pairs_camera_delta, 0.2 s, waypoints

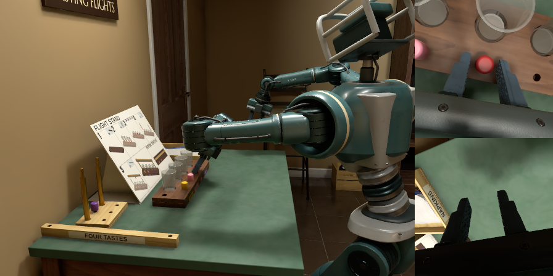R 214 -54 1617, -27 91 30, 93 33 -18, 35. L -42 116 1322, -49 82 31, 17 -25 95, 34. Base. Camera 488, -3 -97 -25

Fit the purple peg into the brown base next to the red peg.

L: position x=+5 y=-8 z=-3 grip=+3 | base forward=+0 left=+0 turn_left=+0.0
